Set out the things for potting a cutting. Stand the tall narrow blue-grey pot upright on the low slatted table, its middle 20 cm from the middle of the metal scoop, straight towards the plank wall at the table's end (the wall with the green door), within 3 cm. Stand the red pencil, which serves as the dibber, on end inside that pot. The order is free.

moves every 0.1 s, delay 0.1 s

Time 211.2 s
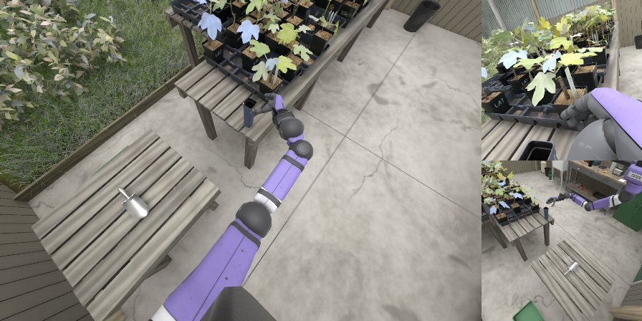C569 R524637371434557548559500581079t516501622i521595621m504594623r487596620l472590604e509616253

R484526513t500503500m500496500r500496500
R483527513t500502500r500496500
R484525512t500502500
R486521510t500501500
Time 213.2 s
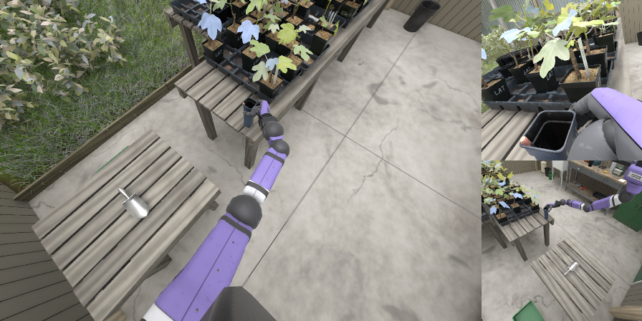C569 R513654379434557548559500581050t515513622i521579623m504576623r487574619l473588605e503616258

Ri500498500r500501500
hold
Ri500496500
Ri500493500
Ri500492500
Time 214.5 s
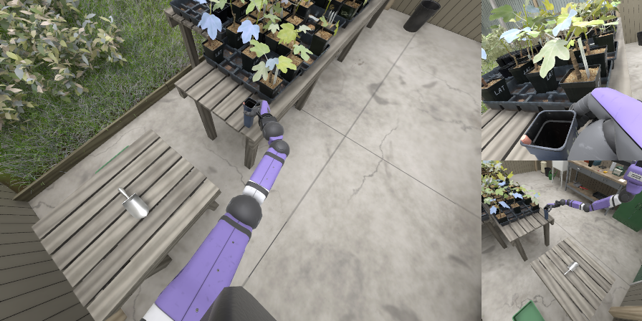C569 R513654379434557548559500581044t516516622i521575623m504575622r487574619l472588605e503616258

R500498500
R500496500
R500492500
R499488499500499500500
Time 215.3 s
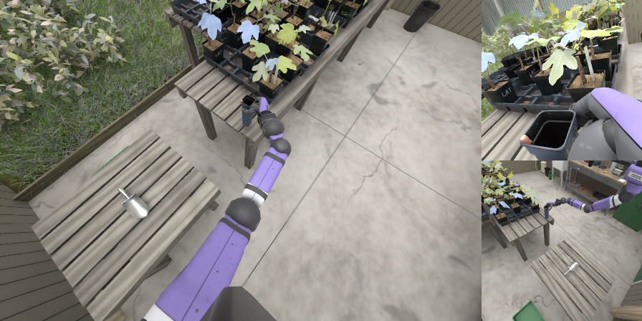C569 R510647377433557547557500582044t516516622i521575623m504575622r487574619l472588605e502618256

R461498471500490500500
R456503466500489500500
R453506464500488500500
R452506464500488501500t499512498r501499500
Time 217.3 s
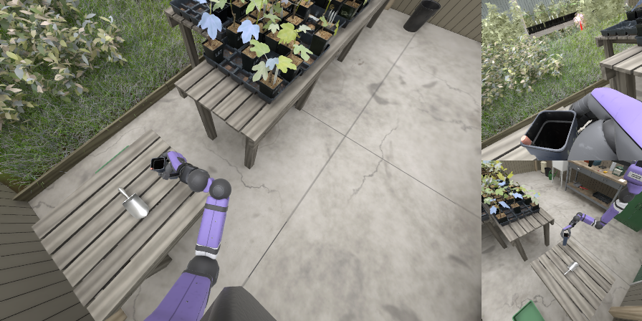C569 R417657306419557488485500599044t515516622i521575623m504575623r488574619l473588604e472644216

R453506464500489500500
R453505464500489500500
R453505464500489500500
R453505465500489500500
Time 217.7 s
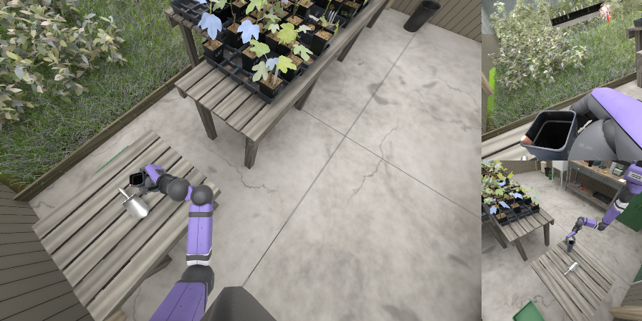C569 R398659291422558475469500595044t515516622i521575623m504575623r488574619l473588604e469645210

R452506465500489501500
R452506465500488501500
R453506464500488500500
R453505465500489500500
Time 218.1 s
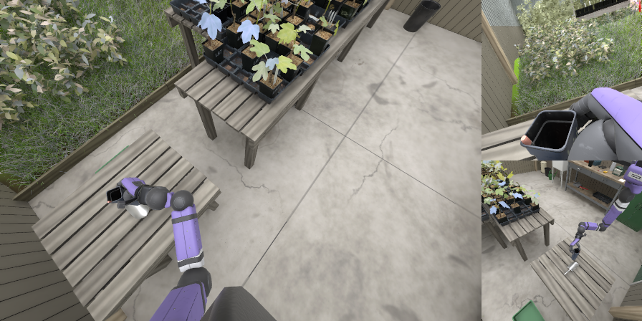C569 R378661276427557463454500589044t515516622i521575623m504575623r488574619l473588605e466645207

R453506464500489500500
R453506464500489500500
R453506465500489500500
R452506465500489501500
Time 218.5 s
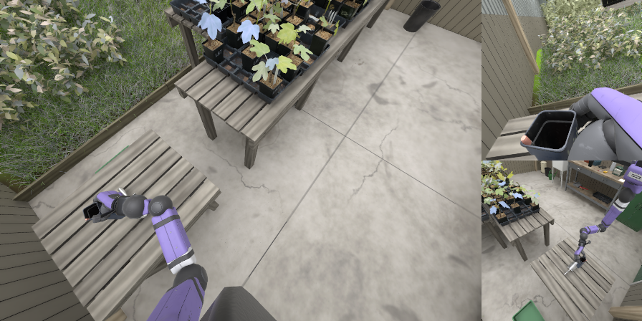C569 R359664261434558452441500581044t515516622i521575623m504575623r488574619l473588604e463645208

R452506465500489501500
R453506465500489500500
R457509468500490500500
R462512472500492500500
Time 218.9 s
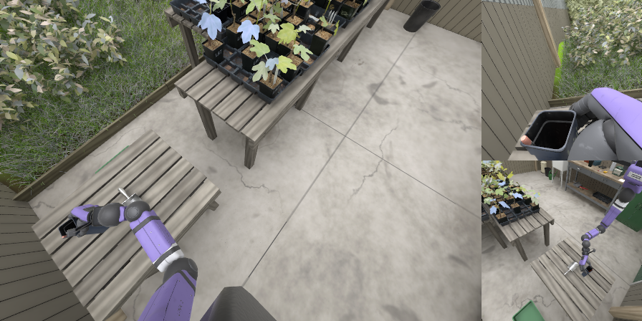C569 R340666246443558442429500570044t515516622i521575623m504575623r488574619l473588604e456644213

R471517478500494500500t502512498r499498500
R480520484500495500500
R490523492
R497522497
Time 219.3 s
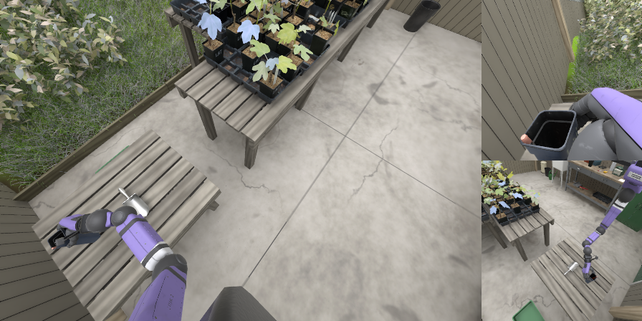C569 R329673238448557437423500564044t517515622i521575623m504575623r487574620l473588605e448642216

R500517500
R500511500
R500505501
Rt499512498r501497500
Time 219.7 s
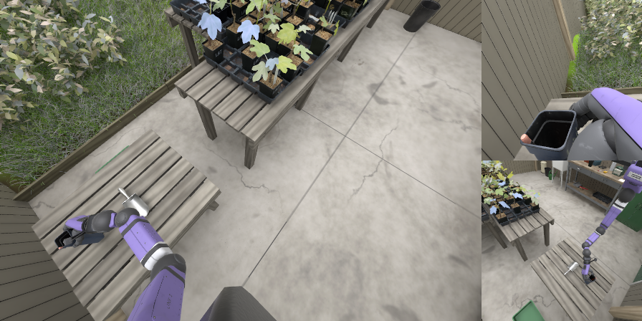C569 R329680237448557437423500564044t517515622i521575623m504575623r487574620l473588605e447641216

hold
hold
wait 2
R499501500
R498503502
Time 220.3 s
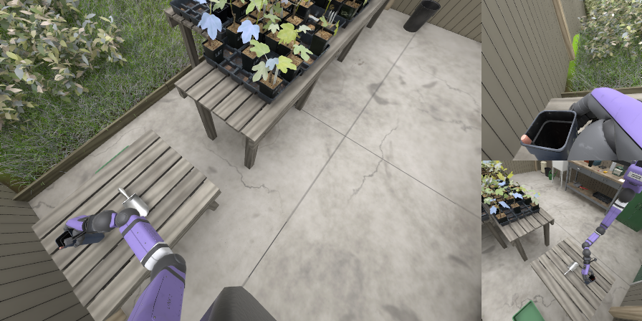C569 R329680237448557437423500564044t516515622i521575623m504575623r488574620l473588605e447642216

R497504503
R497504504
R497505503
R498505503
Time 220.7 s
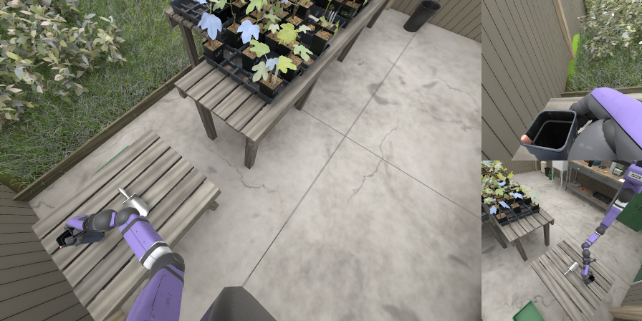C569 R328681238448557437423500564044t516515622i521575623m504575623r488574620l473588605e446641217

R498505503
R498504503
R497504503
R496504503
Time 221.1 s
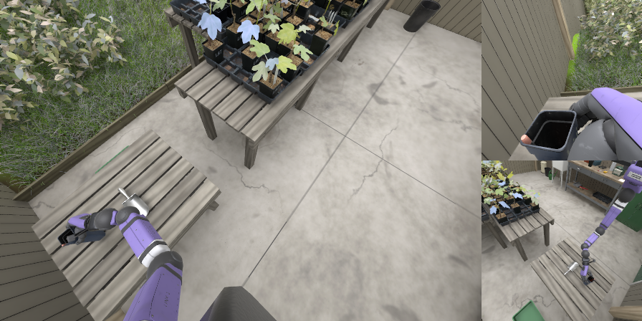C569 R327683240448557437423500564044t516515622i521575623m504575623r488574620l473588605e444640218

R497504503
R498505502
R500505501
R501500500
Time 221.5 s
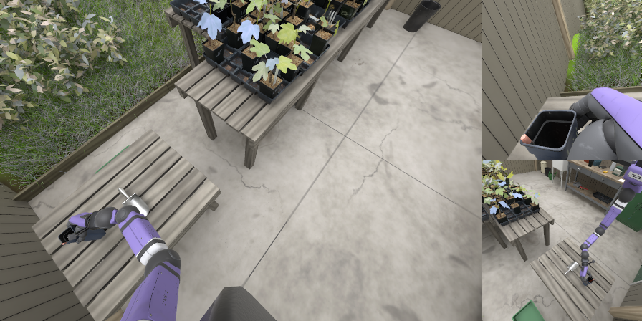C569 R326685241448557437423500564044t517515622i521575623m504575623r488573620l473588605e443640219

hold
hold
hold
hold
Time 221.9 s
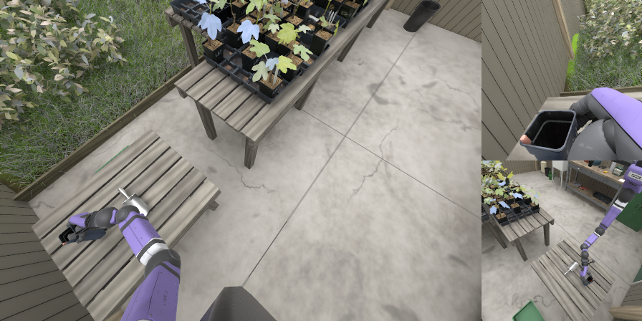C569 R326684241448557437423500564044t516515622i521575623m504575623r488573620l473588605e443640219

R500500500t498512498i499492499m501497499r500496499
Rt499508499i499495499m501498499r500498499
Rt500502500i500499500m500499500r500499500
Rt500499500i501501500m499501500r500501500l500501500
Rt500498500i501503500m499503500r500503500l500502499
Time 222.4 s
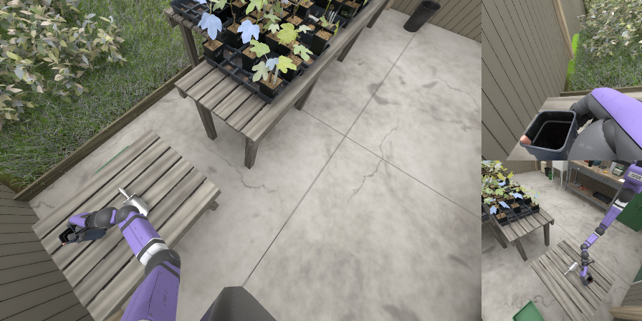C569 R326684241448557437423500564045t516514622i521575623m505575623r488573620l473588605e443640219

Rt500497500i500504500m500504500r500504500l500504499
Rt500495500i500507500m500507500r500507500l500505498
Ri500507500m500508500r500510500l500503499
Rt499499500l499500500
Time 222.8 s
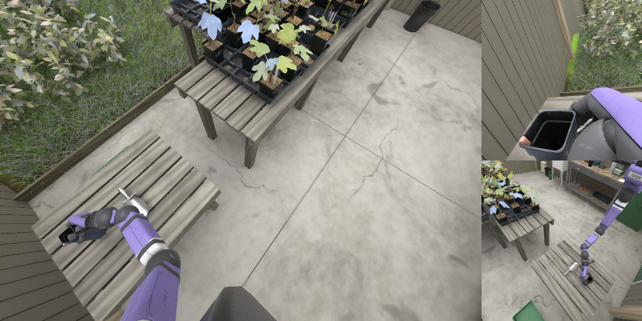C569 R326684241448557437423500564056t516510622i521581623m504581623r487579620l472593603e443640219

Rl500497501
Rl500496502
R500499501t499496500i500506500m500505500r500505500l500501500
R501498503t500488500i500513498m500513500r500510500l500507497
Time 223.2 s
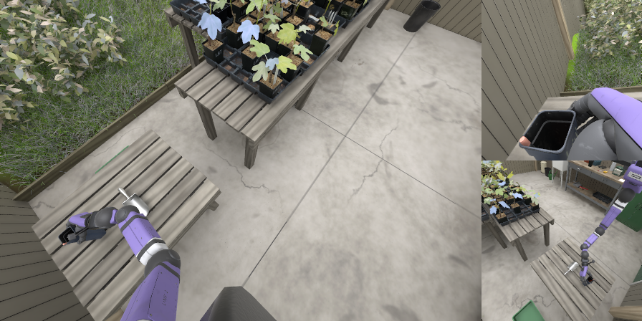C569 R326684241448557437423500564060t515510622i521585623m504585623r487586620l472590604e443640219

R504495506i500511498r500510500l500507497
R508491510r500508500l500504498
R513487514
R516482520
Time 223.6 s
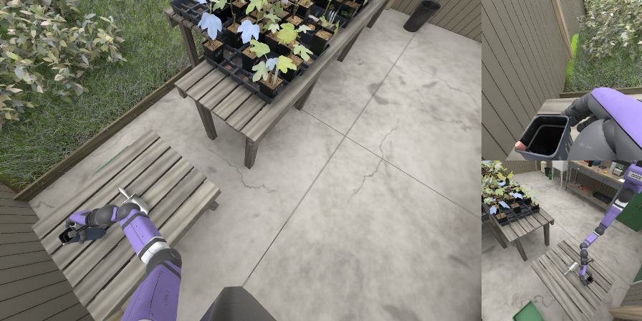C569 R328682244448557437423500564084t515498622i522597621m504597623r487597620l472596601e444640220

R519479523
R520477525
R520479524
R516483519
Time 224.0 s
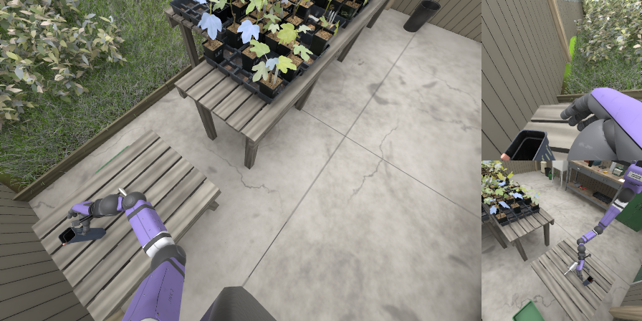C569 R336673253447557437423500564085t515498622i522597621m504598623r487598620l472596601e446640222

R511489513
R505494506
hold
hold
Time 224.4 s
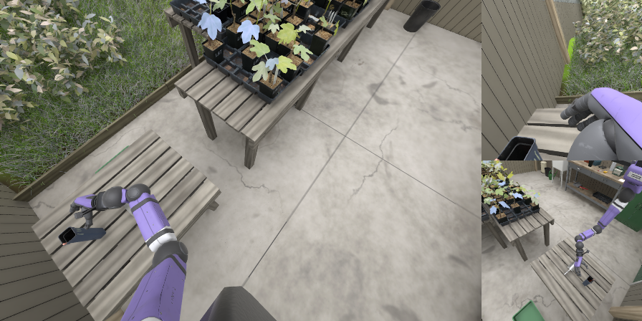C569 R340669257448557437423500564085t515498622i522597621m504598623r487598620l472596601e448639225

hold
hold
hold
hold
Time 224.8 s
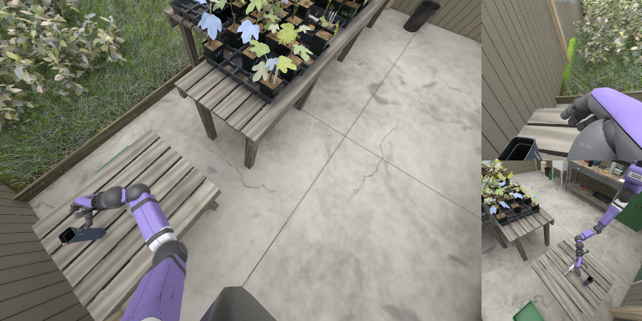C569 R340669257448557437423500564085t515498622i522597621m504598623r487598620l472596601e448639226

hold
hold
hold
hold
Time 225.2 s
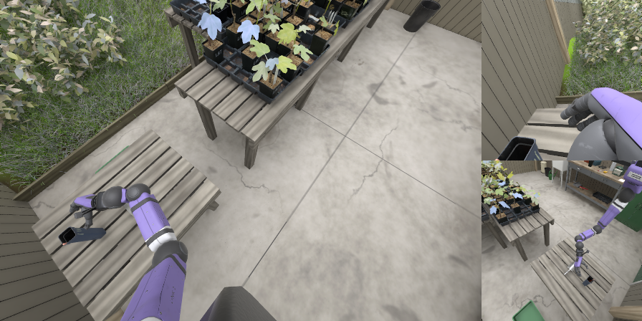C569 R340669257448557437423500564085t515498622i522597621m504598623r487598620l472596601e448639226

done
